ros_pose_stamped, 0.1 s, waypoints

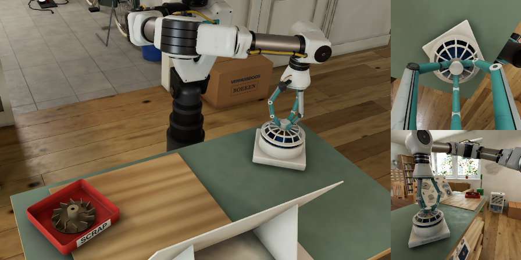R 447 138 114, -2 1 -100, -100 7 2, 22, tips 0 -17 198, 16 10 199, -14 9 199. Camera 1292 -591 826, -73 36 -58, 40 91 6
pose: {position: {x: 0.4466, y: 0.1380, z: 0.1142}, orientation: {x: 0.683, y: -0.730, z: -0.012, w: 0.004}}
gripper: {position: 0.0218}
thumb: {thumb_x: 0.0000, thumb_y: -0.0170, thumb_z: 0.1980}
index: {index_x: 0.0160, index_y: 0.0095, index_z: 0.1985}
middle: {middle_x: -0.0138, middle_y: 0.0086, middle_z: 0.1988}

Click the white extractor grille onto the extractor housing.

pose: {position: {x: 0.4457, y: 0.1375, z: 0.1041}, orientation: {x: 0.683, y: -0.730, z: -0.015, w: 0.005}}
gripper: {position: 0.0074}
thumb: {thumb_x: 0.0000, thumb_y: 0.0056, thumb_z: 0.1896}
index: {index_x: -0.0132, index_y: -0.0074, index_z: 0.1858}
middle: {middle_x: 0.0154, middle_y: -0.0094, middle_z: 0.1850}
